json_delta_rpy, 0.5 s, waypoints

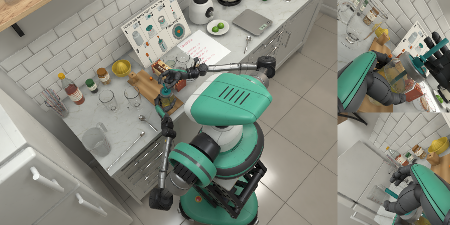R 435 -90 1109, 0 100 -2, 100 0 3, 45, tips 15 17 125, 24 76 125, 7 77 126, -10 40 66, -22 40 59. L 429 -86 989, 22 -97 -8, -97 -22 0, 72, tips 16 -4 124, 21 -91 126, 4 -92 125, -13 -93 122, -27 -90 109. Base. Camera -221 459 2229, 40 -33 -85, -77 -63 -12

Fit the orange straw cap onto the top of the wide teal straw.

{"right": {"position": {"x": 21.0, "y": -19.4, "z": 1.8}, "rotation": {"roll": -8.6, "pitch": -2.9, "yaw": 3.4}, "thumb": {"thumb_x": 0.1, "thumb_y": 0.1, "thumb_z": 0.0}, "index": {"index_x": 0.0, "index_y": 0.1, "index_z": 0.0}, "middle": {"middle_x": 0.0, "middle_y": 0.1, "middle_z": 0.0}, "ring": {"ring_x": 0.0, "ring_y": -0.1, "ring_z": -0.5}, "little": {"little_x": 0.2, "little_y": -1.0, "little_z": 1.1}}, "left": {"position": {"x": 0.1, "y": 0.7, "z": 0.1}, "rotation": {"roll": -0.6, "pitch": 0.7, "yaw": 0.0}, "grip": 0.60, "thumb": {"thumb_x": 0.4, "thumb_y": -39.5, "thumb_z": -6.8}, "index": {"index_x": -0.5, "index_y": 17.7, "index_z": 0.0}, "middle": {"middle_x": 0.0, "middle_y": 9.7, "middle_z": -0.7}, "ring": {"ring_x": 1.1, "ring_y": 5.7, "ring_z": -0.4}, "little": {"little_x": -0.3, "little_y": 3.6, "little_z": 1.0}}}
